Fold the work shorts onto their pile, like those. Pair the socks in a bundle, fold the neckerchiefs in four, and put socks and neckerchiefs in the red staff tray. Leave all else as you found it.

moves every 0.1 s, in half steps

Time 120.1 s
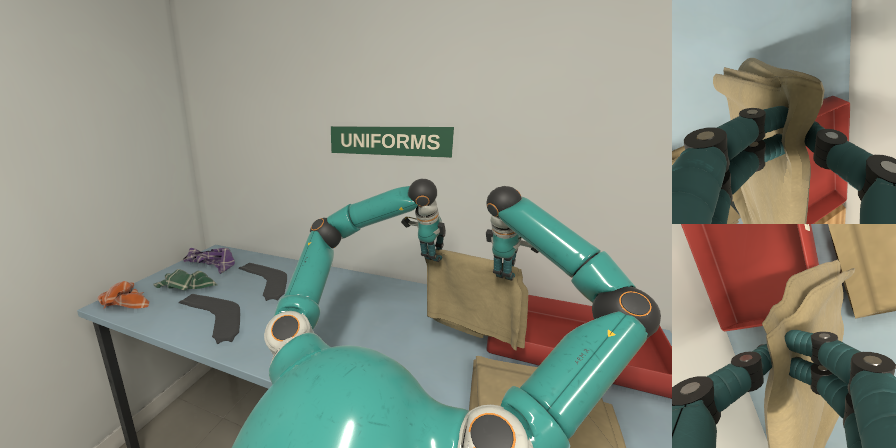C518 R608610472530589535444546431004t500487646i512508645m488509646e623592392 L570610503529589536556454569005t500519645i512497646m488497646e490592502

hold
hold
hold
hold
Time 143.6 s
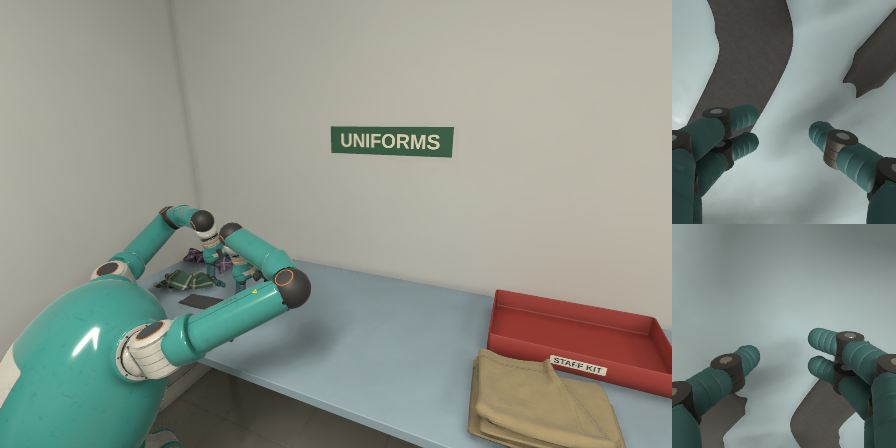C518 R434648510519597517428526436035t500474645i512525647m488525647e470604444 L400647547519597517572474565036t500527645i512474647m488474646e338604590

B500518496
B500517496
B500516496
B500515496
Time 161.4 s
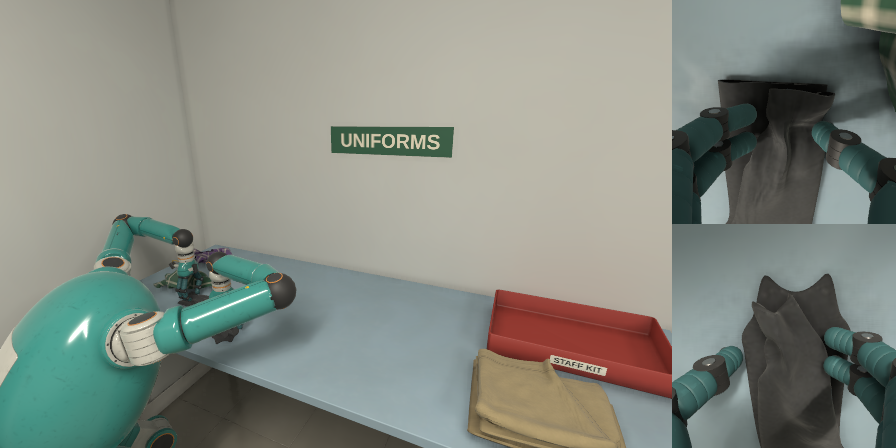C518 R403679518500600500403500477060t500461646i512538647m488538647e459619467 L353679577500600499535500594040t500529646i512472647m488472647e283616605

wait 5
R500498500 L500498500
R500484500501502498500 L500484500
R499468502501506498500 L499468502502502501500
R499452504500510500500 L500448504
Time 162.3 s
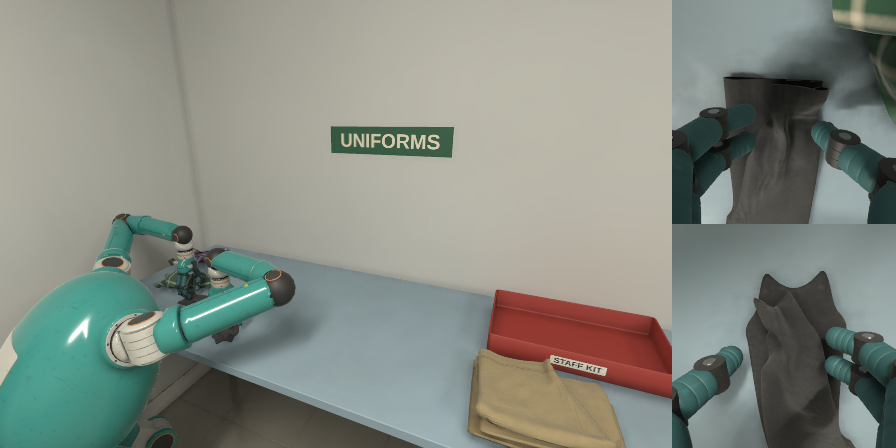C518 R403675518500600500402500480060t500461646i512538647m488538647e459616467 L352674577500600500536500593040t500529646i512472647m488472647e283615605

R495446507500516500500e492462499 L503436508502502501500
R495458513500524500500 L505442509503504499500
R493476519500528500500 L505454510504508500500
R490486526500532500500 L507462516507508498500
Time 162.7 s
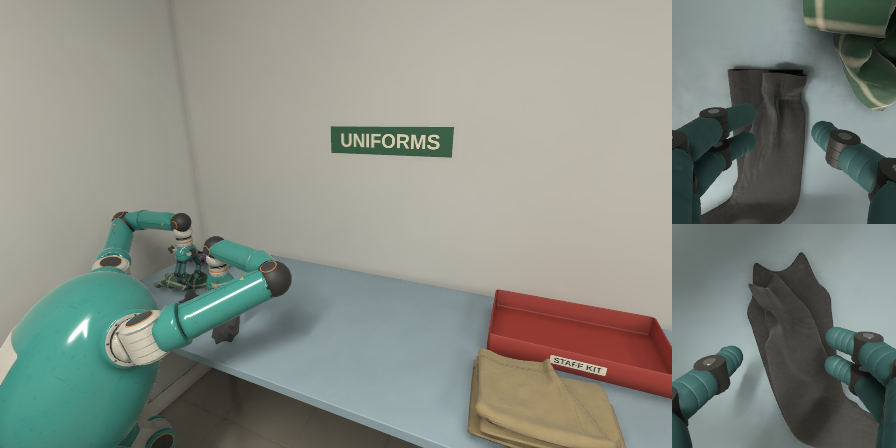C518 R402667521500600500400500499060t500461646i512538647m488538647e456610469 L353662580501600503540497592040t500529646i512472647m488472647e284613605

R487488534500534500500 L507468520505508498500
R484490541500532500500 L508472523505510498500
R482492545502532501500 L509474525507510498500
R482492547502534501500 L511474528507508498500
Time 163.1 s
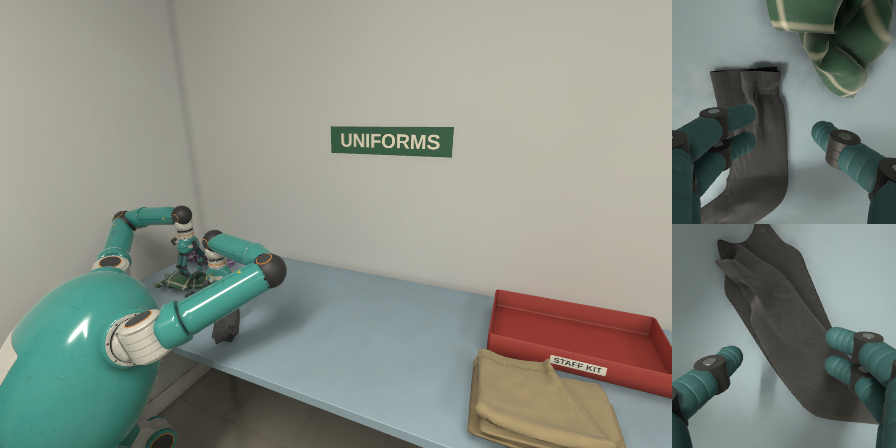C518 R398665530500600500403500524060t500461646i512538647m488538647e452608476 L355656585503600507546492589040t500529646i512472647m488472647e285612605

R483494549502534501500e475488537 L512474530505508498500
R480496550500532500500e473486537 L511472532506508496500
R480496550500532500500 L511470532508510497500e501492498
R481500548500532500500 L510466534508510497500
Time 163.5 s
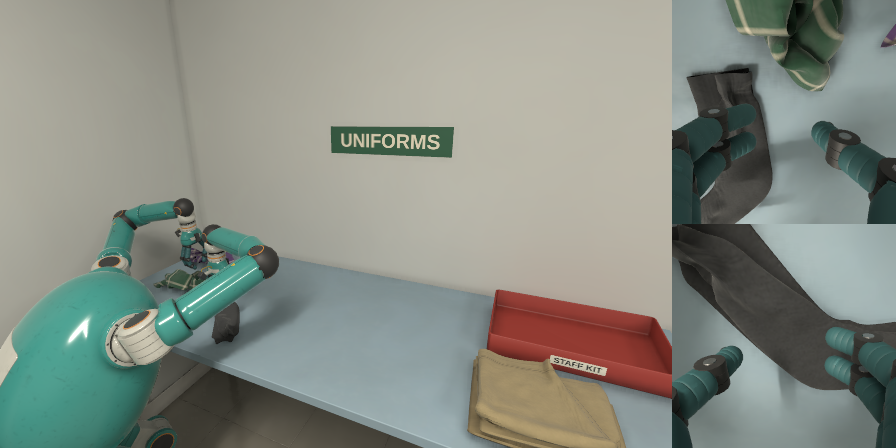C518 R394664541501600500412501547060t500461646i512538647m488538647e446606485 L358649592505599512552487585040t500529646i512472647m488472647e285611605

R484504545502532501500 L509464536510512497500
R484514545502532501500 L505460543512516498500
R484524545502532501500 L500456549512518498500
R485530539500528500500 L496458548512516498500
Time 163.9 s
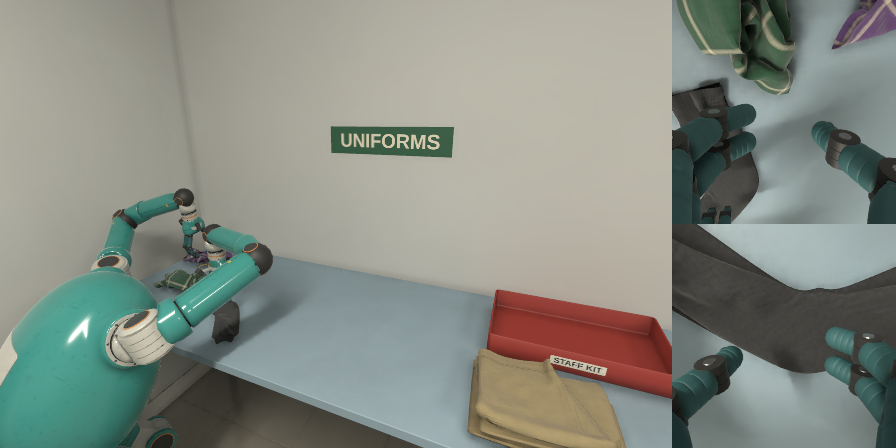C518 R391667551500600500425500567060t500461646i512538647m488538647e440607493 L359641602509598518561480577040t500529646i512472647m488472647e285610604

R487530534500524500500 L496464543512514498500
R492526525500518500500 L495472535510510497500
R495518517502512501500 L495480524505506498500
R496508509502506501500 L497490512
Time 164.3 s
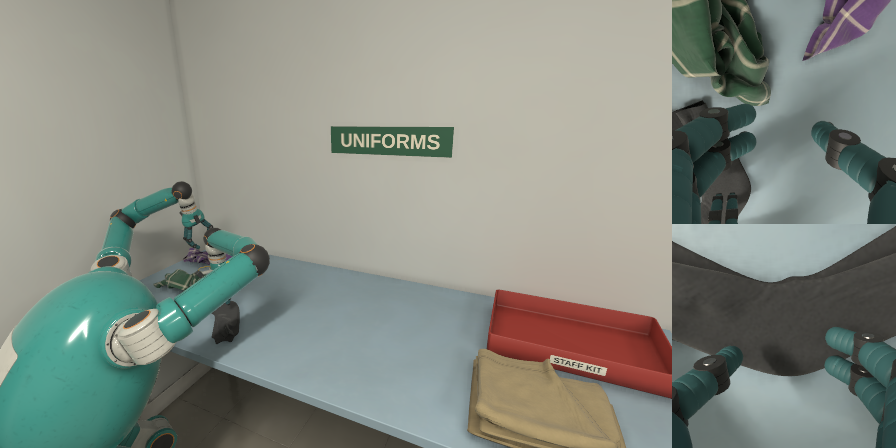C518 R389672556500600500434500575060t500461646i512538647m488538647e437610498 L357635608511597522565476572040t500529646i512472647m488472647e283609604

L501498503502502501500
R500500500
hold
R500502500
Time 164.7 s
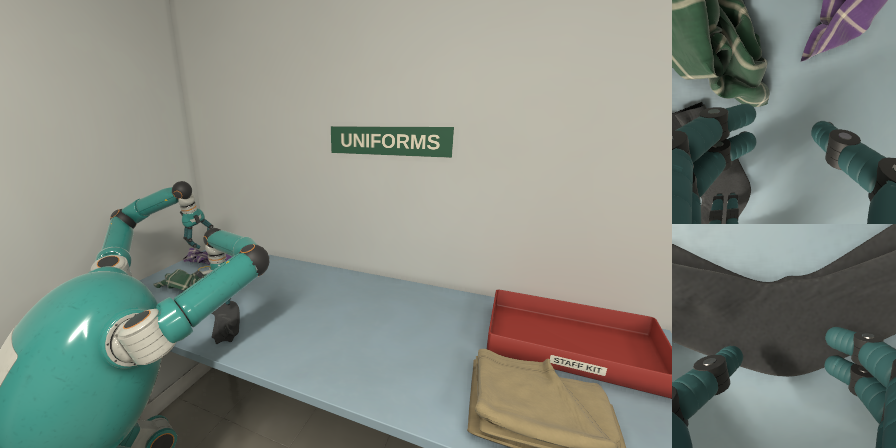C518 R389672556500600500434500575060t500461646i512538647m488538647e437610498 L358635608511597523566475571040t500529646i512472647m488472647e284609604

R500514500
R500528500 L500500500
R502534501e500512504
R502532501e498508506
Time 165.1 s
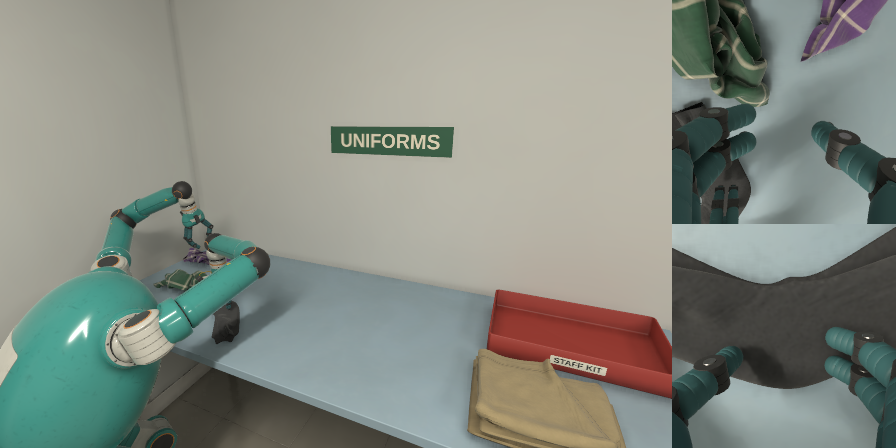C518 R389678556500600500434500575060t500461646i512538647m488538647e437612499 L358635608511597523566475571040t500529646i512472647m488472647e284609604

R500520500e499506504
hold
hold
hold
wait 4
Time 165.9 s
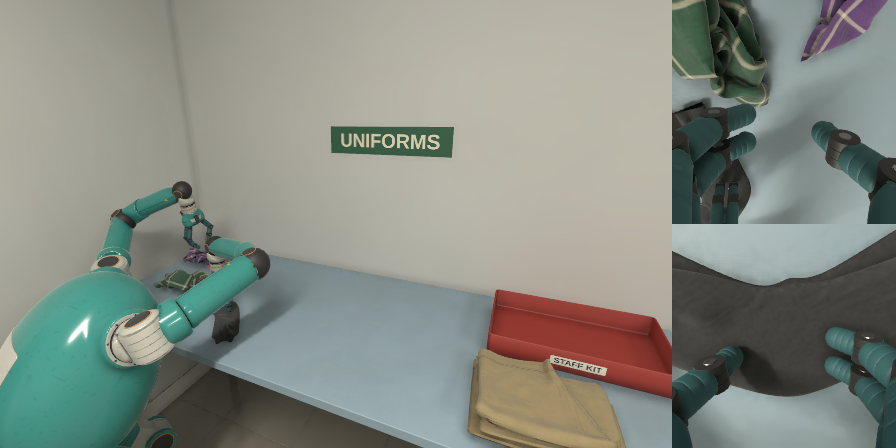C518 R389680556500600500434500575060t500461646i512538647m488538647e437613499 L358635608511597523566475571040t500529646i512472647m488472647e284609604

hold
R500502500
R500504500
R501506498
R500508500
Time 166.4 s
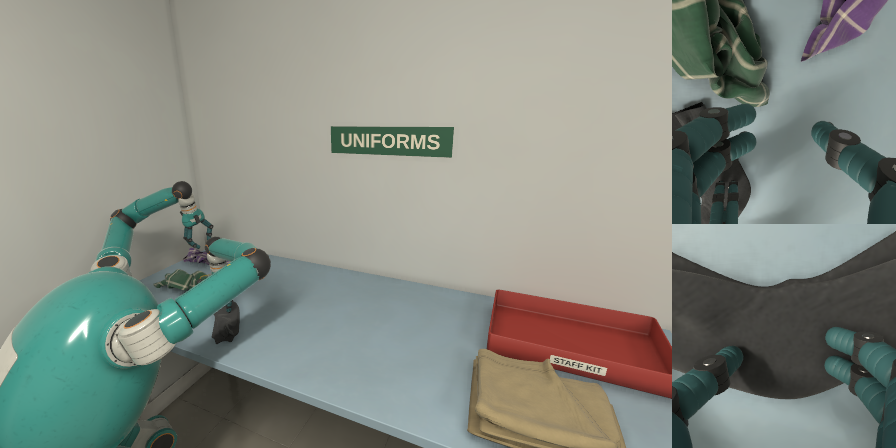C518 R389681556500600500434500575060t500461646i512538647m488538647e437613499 L358635608511597523566475571040t500529646i512472647m488472647e284609604

R500508500
R500508500
R500508500
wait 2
Ri500501500
hold
Rt500505500i500495500m500495500
hold
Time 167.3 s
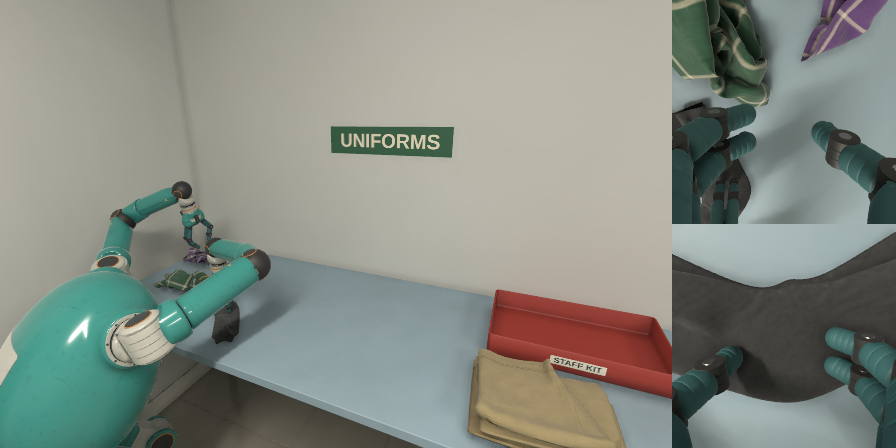C518 R389681556500600501434499575059t500461646i512537646m488538646e437614499 L358635608511597523566475571040t500529646i512472647m488472647e284609604

hold
Rt500505500i500495500m500495500
Rt500505500i500495500m500495500
Rt500505500i500495500
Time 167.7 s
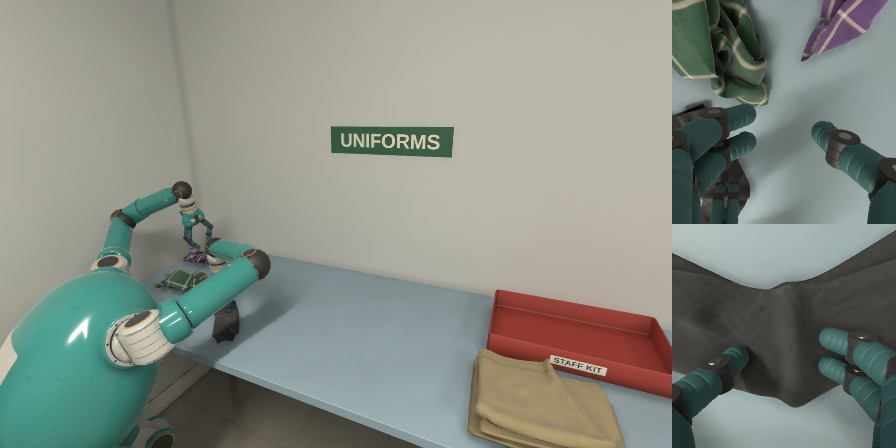C518 R389681556500600501434499575051t500465646i512533646m488533646e437614499 L358635608511597523566475571040t500529646i512472647m488472647e284609604

Rt500505500i500495500m500495500
Rt500505500i500495500m500495500
Rt500505500i500495500
Rt500505500i500495500m500496500
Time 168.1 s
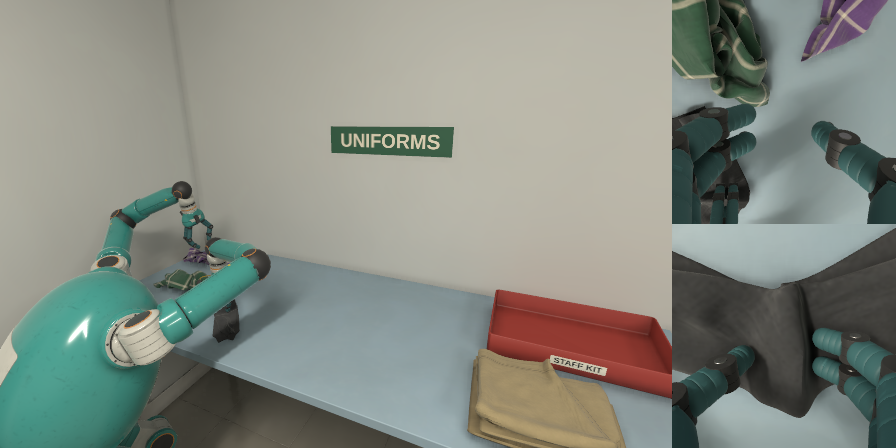C518 R389681556500600501434499575041t500470646i512528646m488528646e437614499 L358635608511597523566475571040t500529646i512472647m488472647e284609604

Rt500505500i500495500m500496500
Rt500505500m500496500
Rt500505500i500496500m500496500
Rt500505500i500496500m500496500
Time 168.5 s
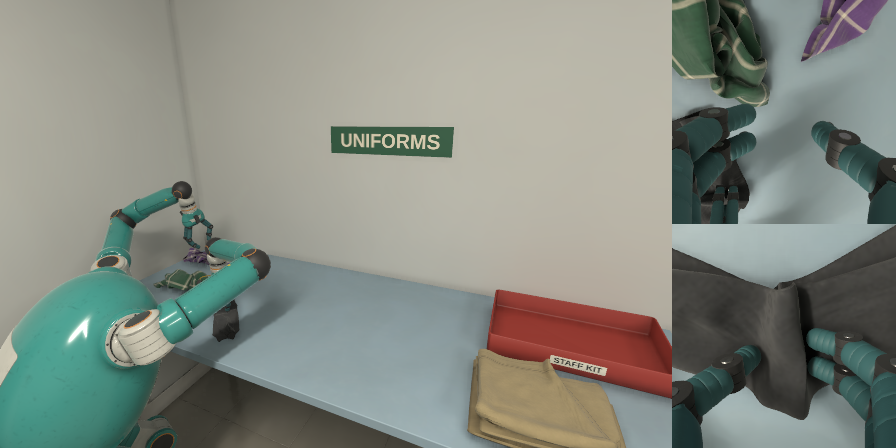C518 R389681556500600501434500575033t500474645i512524646m488525646e437614499 L358635608511597523566475571040t500529646i512472647m488472647e284609604

Rt500505500i500496500m500496500
Rt500505500i500496500m500496500
Rt500505500i500496500
Rt500505500i500496500m500496500
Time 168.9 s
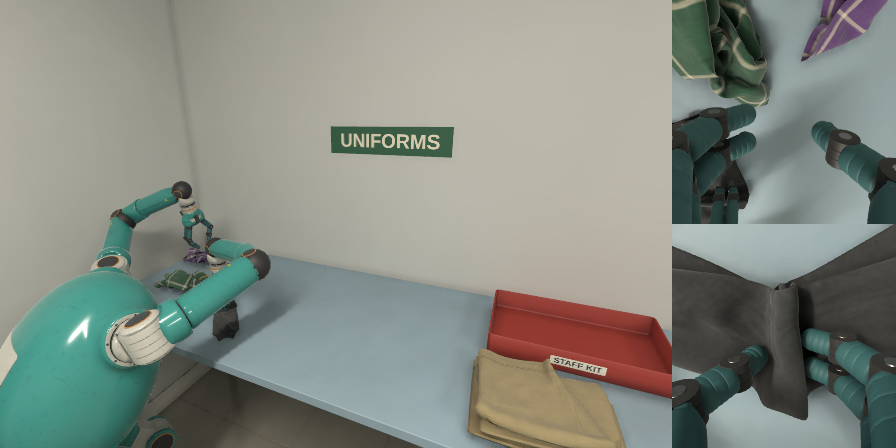C518 R389681556500600501434500575023t500480645i512520646m488520646e437614499 L358635608511597523566475571040t500529646i512472647m488472647e284609604

Rt500505500i500496500
Rt500504500i500496500m500497500
Rt500504500i500496500m500497500
Rt500504500i500496500
Rt500504500i500496500m500497501
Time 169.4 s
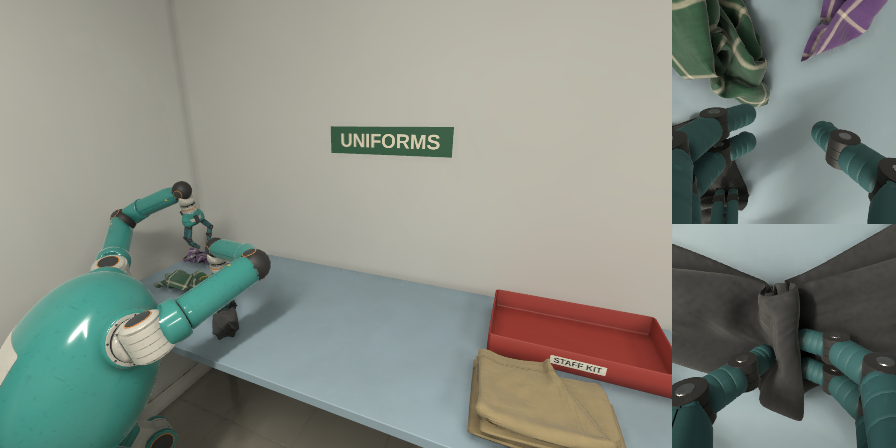C518 R389681556500600501434500575012t500486645i512515646m488516646e437614499 L358635608511597523566475571040t500529646i512472647m488472647e284609604

Rt500504500i500496500m500497501
Rt500504500i500496500m500497500
Rt500505500i500496500m500495500
Rt500505500i500495500m500495500
Rt500500499i500495500
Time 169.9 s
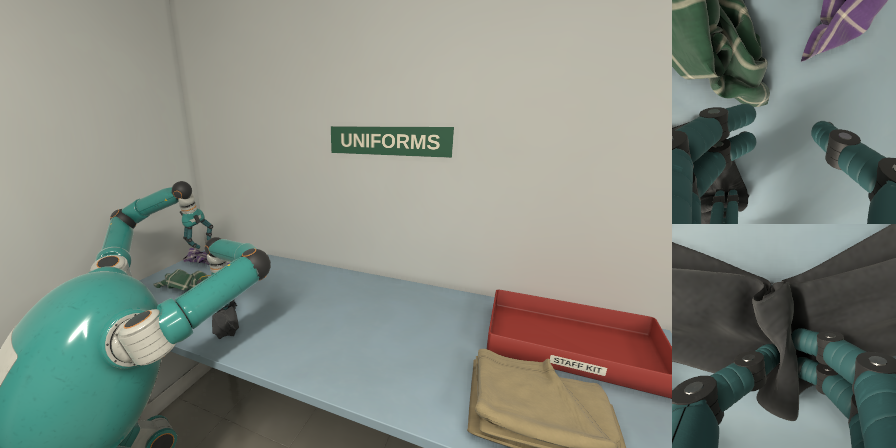C518 R389681556500600501434499575007t500489646i512513647m488513647e437614499 L358635608511597523566475571040t500529646i512472647m488472647e284609604

Rt500499500i500494500m500495500
R503508499i500494499m500494499
R503506499498502499500i500493500m500494500
Ri500493499m500494499
R501508498i500493499m500494499
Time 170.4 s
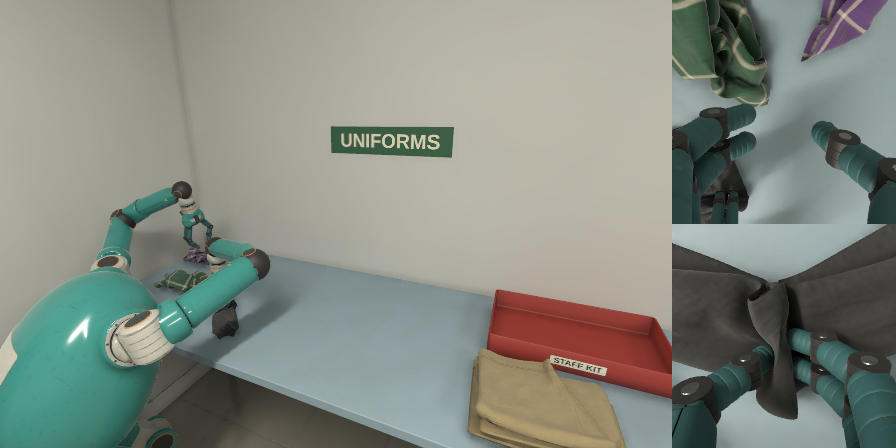C518 R389681556500600500435500576005t500486647i512508648m488508647e437614499 L358635608511597523566475571040t500529646i512472647m488472647e284609604

Rt500502499i500498499m500493499
hold
Rm500493499
R503508499t500507498i500494498m500496498
Rt500513495i500489496m500492496
Rt500518492i500485494m500488494
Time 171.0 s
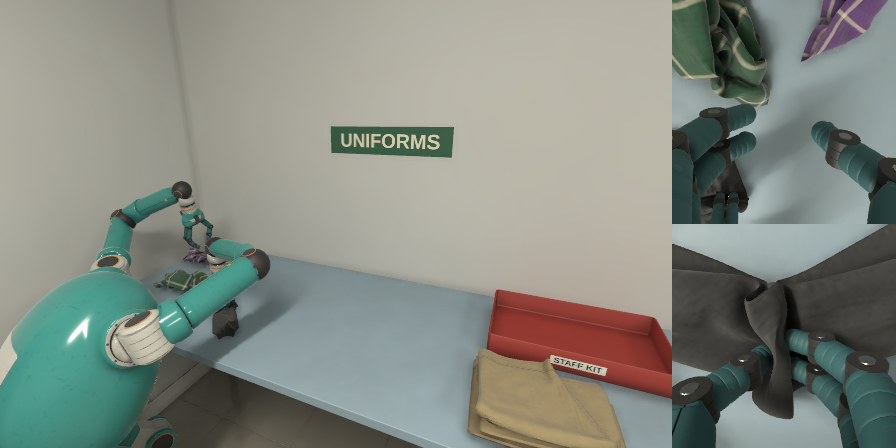C518 R389681556500600500435500576003t500486646i512507647m488506647e437614499 L358635608511597523566475571040t500529646i512472647m488472647e284609604

R501506498t500518492m500487494
hold
Ri500487494
R503508499
hold
hold
hold
hold
hold
hold
R500506500
hold
R500508500
hold
hold
hold
hold
hold
hold
R501506498
hold
hold
R500508500
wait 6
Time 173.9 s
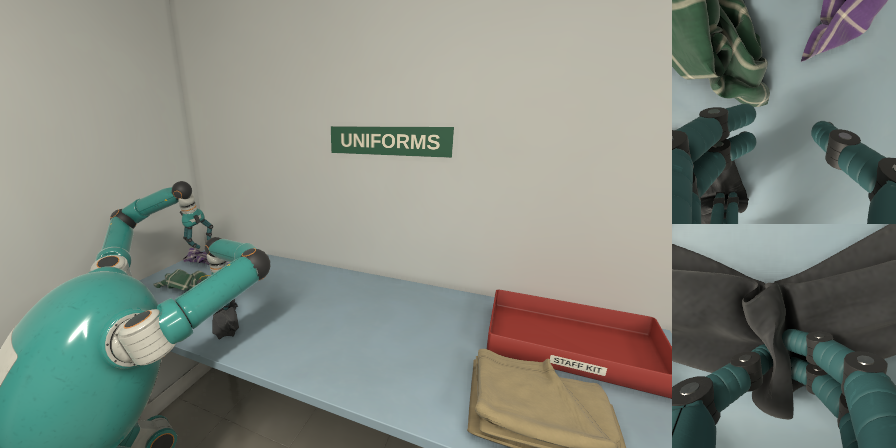C518 R389681556500600500435500576002t500487646i512506647m488506647e437614499 L358635608511597523566475571040t500529646i512472647m488472647e284609604

R501494498
R500478496
R500458496500498500500
R498442495
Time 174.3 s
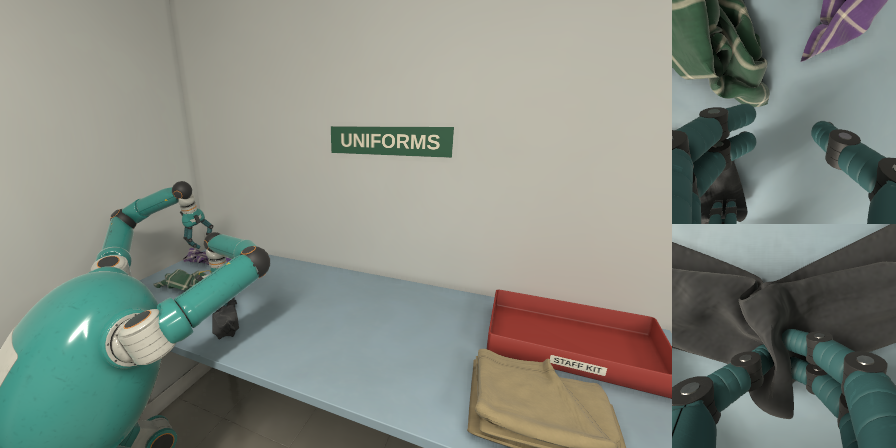C518 R389676555500600500434500575002t500487646i512506647m488506647e437611498 L358635609511597523566475571040t500529646i512472647m488472647e284609604

R500438496
R499436497e493464491
R500436500e490464492
R501436498e490466492
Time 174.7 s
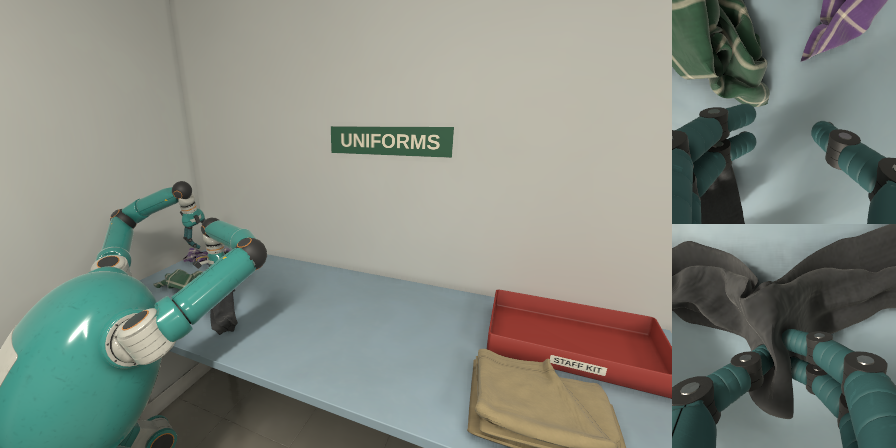C518 R389661555500600500434500575002t500487646i512506647m488506647e436604496 L358635608511597523566475571040t500529646i512472647m488472647e284609604

R503438499503496499500
R505438498505492498500
R510440497507490494500
R513440501509490493500
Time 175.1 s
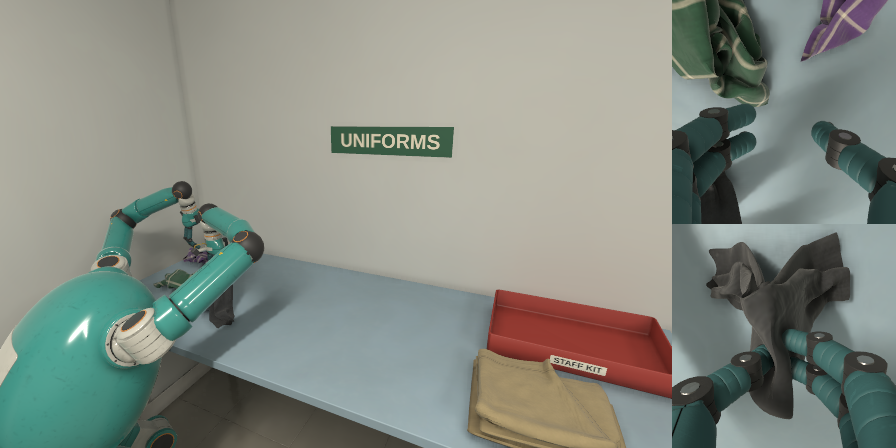C518 R391647555503600504430499571002t500487646i512506647m488506647e435598494 L358635608511597523566475571040t500529646i512472647m488472647e284609604

R517440500511488494500
R522442500510488495500e501468477
R526444499509488495500e501470477
R527446502509490493500
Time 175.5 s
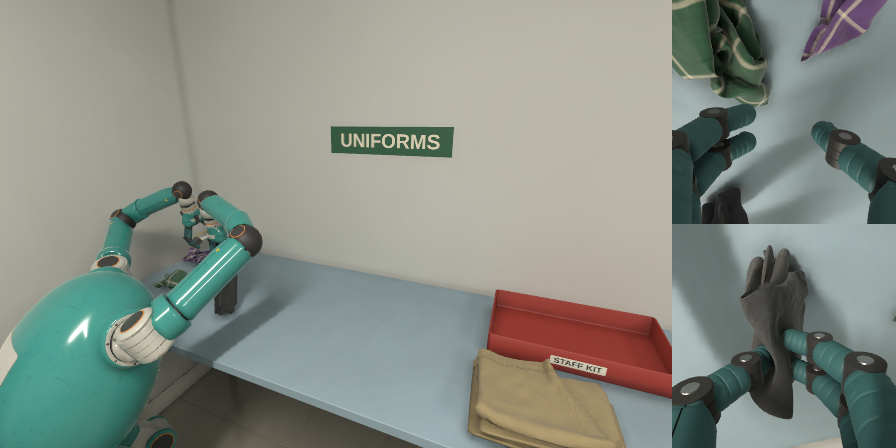C518 R396635555507599512424497565002t500487646i512506647m488506647e435592489 L358635608511597523566475571040t500529646i512472647m488472647e284609604

R527452502509490493500
R523458502507492494500
R519468501504494495500
R513478501503496497500
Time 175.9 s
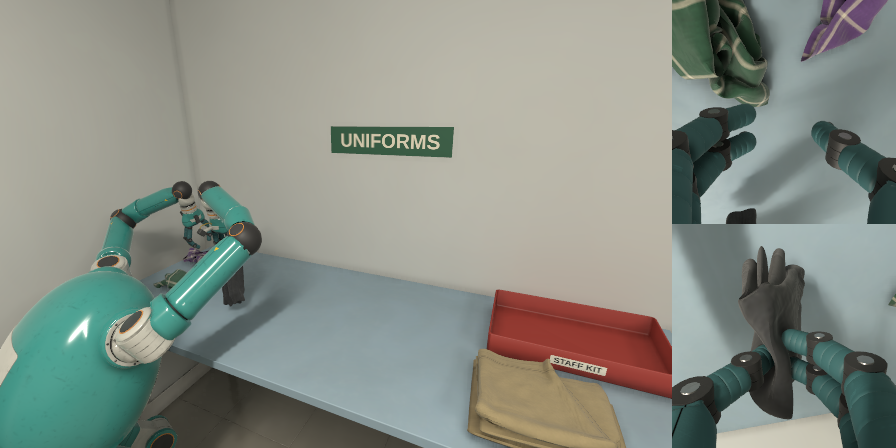C518 R400626556510598517420497560002t500487646i512506647m488506647e435589486 L358635608511597523566475571040t500529646i512472647m488472647e284609604

R508490501503498499500
R502498501
hold
hold
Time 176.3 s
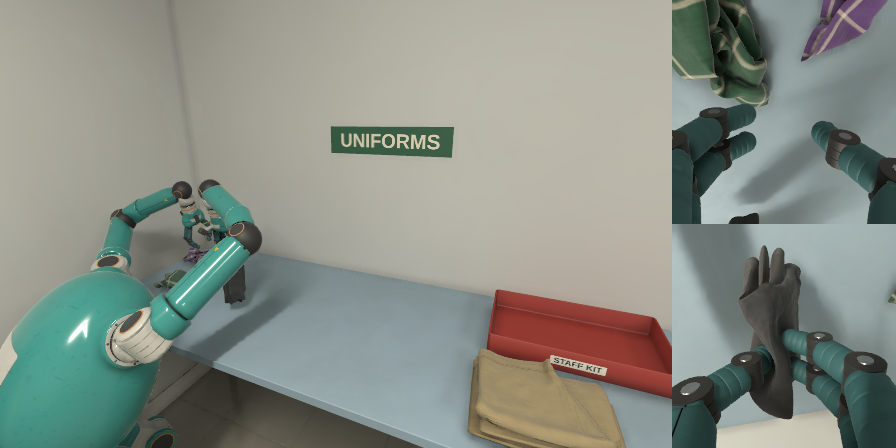C518 R401626556510598518420497560002t500487646i512506647m488506647e436588485 L358635608511597523566475571040t500529646i512472647m488472647e284609604

hold
hold
hold
hold
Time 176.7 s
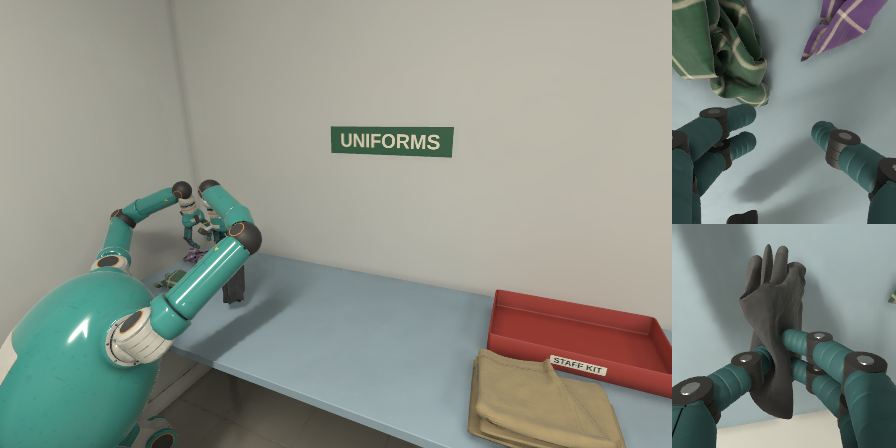C518 R401626556510598518420497560002t500487646i512506647m488506647e436588485 L358635608511597523566475571040t500529646i512472647m488472647e284609604

hold
hold
hold
hold
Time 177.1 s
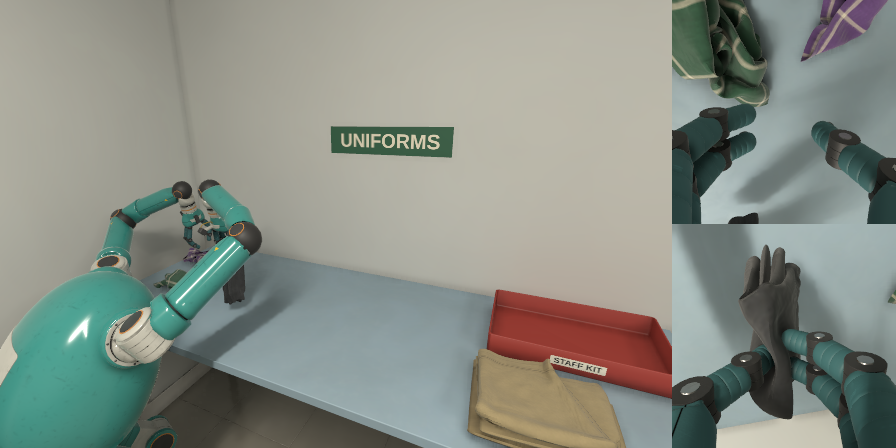C518 R401626556510598518420497560002t500487646i512506647m488506647e436588485 L358635608511597523566475571040t500529646i512472647m488472647e284609604

hold
hold
hold
hold
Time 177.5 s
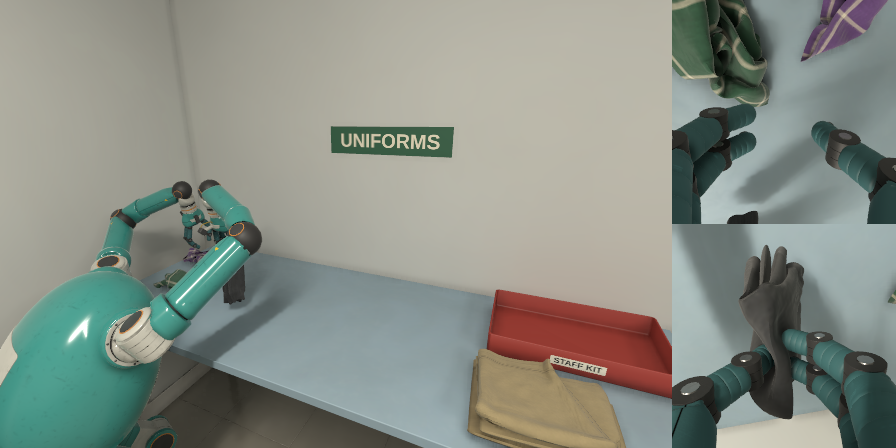C518 R401626556510598518420497560002t500487646i512506647m488506647e436588485 L358635608511597523566475571040t500529646i512472647m488472647e284609604

hold
hold
hold
hold
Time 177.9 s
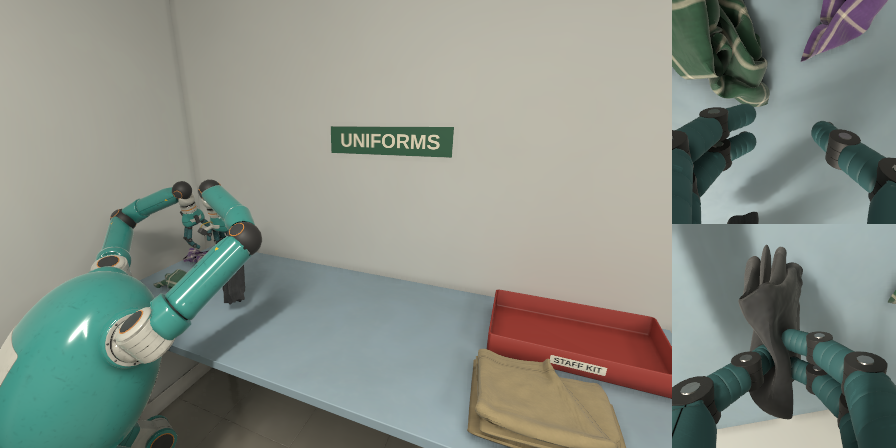C518 R401626556510598518420497560002t500487646i512506647m488506647e436588485 L358635608511597523566475571040t500529646i512472647m488472647e284609604

hold
hold
R505510498501496503500
R510524495500492506500
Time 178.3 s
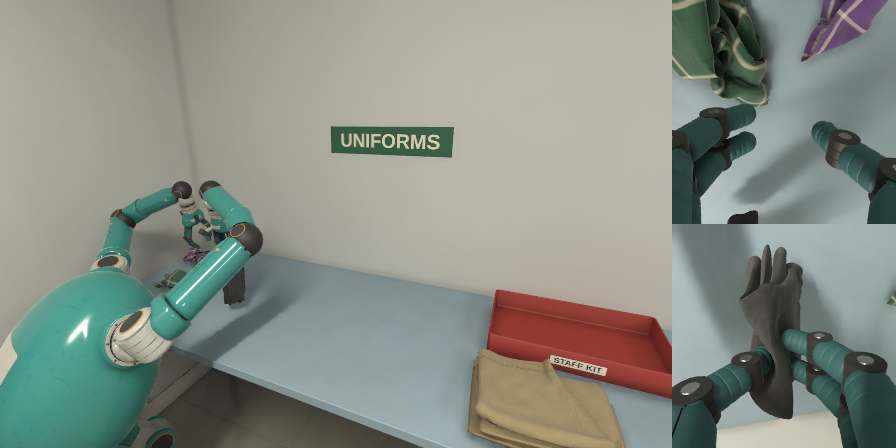C518 R401627555508598519419496558002t500487646i512506647m488506647e436589485 L358635608511597523566475571040t500529646i512472647m488472647e284609604

R516538491501490509500
R521546489502488512500
R527548487501488513500
R531546486501492513500e540536469
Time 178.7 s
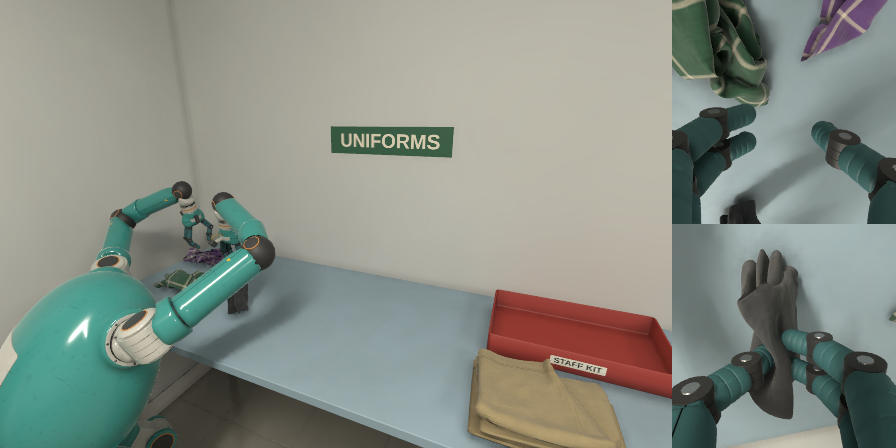C518 R406637553498598520415488551002t500487646i512506647m488506647e445597481 L358635608511597523566475571040t500529646i512472647m488472647e284609604

R534544485501494513500
R535544482500494515500
R537542482502494516500
R540540481503494514500
